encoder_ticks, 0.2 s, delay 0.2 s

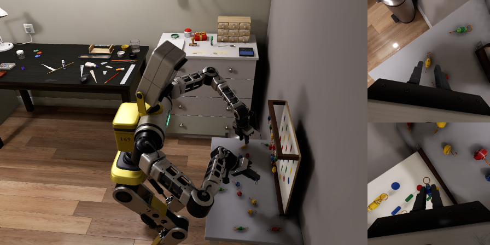R joints 74 39 -91 119 20 -81 19, 515 -112 128, 80 0 -60, -55 37 -74, 14. L joints 92 44 -108 99 76 -75 -78, 483 227 58, 16 14 -98, 68 -73 1, 30. Torso joints 310. Base. Camera 333 -1134 1205, -10 79 -61, 99 11 -3
2885,2490,1017,3406,2276,1127,2265,14,3090,2547,822,3180,2912,1191,1164,30,310,0,0,2048

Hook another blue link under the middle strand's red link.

2831,2441,1057,3397,2172,1087,2445,9,3091,2547,822,3180,2912,1190,1164,30,310,0,0,2048
